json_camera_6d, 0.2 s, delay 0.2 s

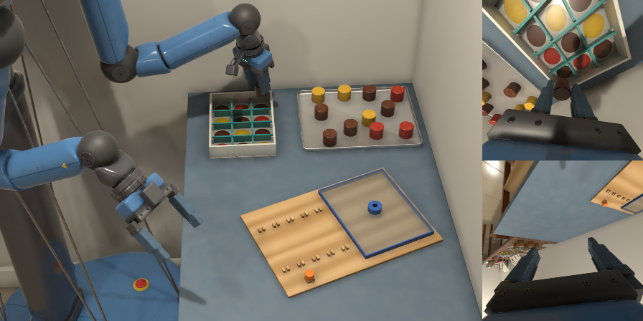R -118 146 1523, 66 74 11, 55 -58 60, 94. L 46 -196 2085, 17 63 76, -71 -45 54, 34. Base. Camera 1358, -4 -74 -68
{"right": {"position": [-0.118, 0.146, 1.523], "rotation": [-0.504, 0.340, 0.794, 0.551, -0.581, 0.599], "gripper": 0.094}, "left": {"position": [0.046, -0.196, 2.085], "rotation": [-0.682, 0.626, -0.377, -0.712, -0.453, 0.536], "gripper": 0.034}, "base": [0.000, 0.000, 0.000]}

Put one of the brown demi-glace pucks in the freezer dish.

{"right": {"position": [-0.117, 0.146, 1.523], "rotation": [-0.505, 0.339, 0.794, 0.551, -0.581, 0.599], "gripper": 0.094}, "left": {"position": [0.042, -0.189, 2.092], "rotation": [-0.673, 0.632, -0.386, -0.722, -0.445, 0.530], "gripper": 0.033}, "base": [0.000, 0.000, 0.000]}
